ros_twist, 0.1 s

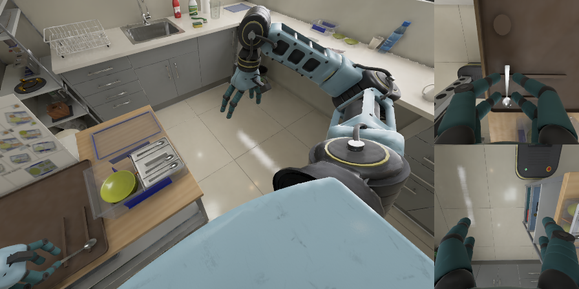R 399 -331 231, 0 0 -100, 0 100 0, 112, tips 19 -66 131, 19 66 131, -19 66 131, -19 -66 131. L 326 378 66, 0 -1 -100, 100 1 0, 17, tips 19 16 131, 19 -17 131, -19 -17 131, -19 16 131. Base. Camera 111 -39 578, 46 -31 -83, -55 -83 0

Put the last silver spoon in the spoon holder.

right_twist: {linear: {x: 0.000, y: 0.000, z: 0.000}, angular: {x: 0.00, y: 0.00, z: 0.00}}
right_gripper: {position: 0.112}
right_thumb: {thumb_x: 0.000, thumb_y: 0.000, thumb_z: 0.000}
right_index: {index_x: 0.000, index_y: 0.000, index_z: 0.000}
right_middle: {middle_x: 0.000, middle_y: 0.000, middle_z: 0.000}
right_ring: {ring_x: 0.000, ring_y: 0.000, ring_z: 0.000}
left_twist: {linear: {x: 0.010, y: 0.001, z: -0.064}, angular: {x: 0.00, y: 0.00, z: 0.00}}
left_gripper: {position: 0.017}
left_thumb: {thumb_x: 0.000, thumb_y: 0.000, thumb_z: 0.000}
left_index: {index_x: 0.000, index_y: 0.000, index_z: 0.000}
left_middle: {middle_x: 0.000, middle_y: 0.000, middle_z: 0.000}
left_ring: {ring_x: 0.000, ring_y: 0.000, ring_z: 0.000}
cmd_vel: {linear: {x: 0.000, y: 0.000}, angular: {z: 0.00}}
